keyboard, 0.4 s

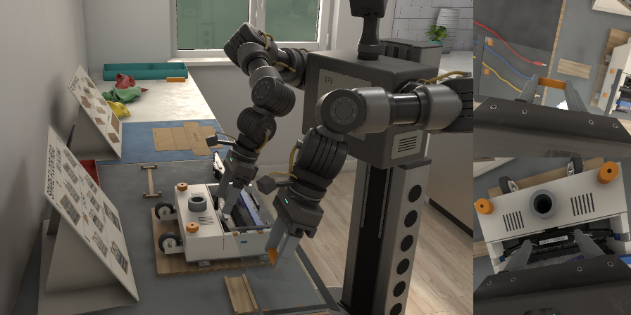R -22 543 1117, -36 93 -7, -20 0 98, 84. L 82 493 791, -34 94 -7, -20 0 98, 49. Base. Camera 616, 1 36 93, 100 -2 0

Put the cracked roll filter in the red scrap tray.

R> f18 L> x10
